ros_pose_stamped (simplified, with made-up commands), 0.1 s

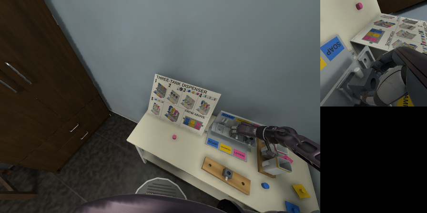R 446 -386 144, 39 -15 -91, 33 94 -1, 30, tips 13 16 104, 20 59 105, 5 59 106, -8 35 47, -18 35 43. Base. Head 7 52. Camera 125 5 730, 61 7 -79, 12 -99 0
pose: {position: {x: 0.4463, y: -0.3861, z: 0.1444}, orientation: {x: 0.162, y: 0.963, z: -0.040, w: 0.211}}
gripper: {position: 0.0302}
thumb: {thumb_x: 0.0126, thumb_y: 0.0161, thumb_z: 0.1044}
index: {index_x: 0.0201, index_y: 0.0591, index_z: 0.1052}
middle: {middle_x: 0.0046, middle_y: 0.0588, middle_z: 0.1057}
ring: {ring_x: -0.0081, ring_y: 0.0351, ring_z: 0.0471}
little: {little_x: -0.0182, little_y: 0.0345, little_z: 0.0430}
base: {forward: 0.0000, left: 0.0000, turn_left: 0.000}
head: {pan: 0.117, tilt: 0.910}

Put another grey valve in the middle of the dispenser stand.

pose: {position: {x: 0.4514, y: -0.3877, z: 0.1401}, orientation: {x: 0.162, y: 0.962, z: -0.038, w: 0.216}}
gripper: {position: 0.0157}
thumb: {thumb_x: 0.0147, thumb_y: 0.0435, thumb_z: 0.0957}
index: {index_x: 0.0187, index_y: 0.0459, index_z: 0.1014}
middle: {middle_x: 0.0047, middle_y: 0.0446, middle_z: 0.1003}
ring: {ring_x: -0.0083, ring_y: 0.0345, ring_z: 0.0475}
little: {little_x: -0.0179, little_y: 0.0346, little_z: 0.0429}
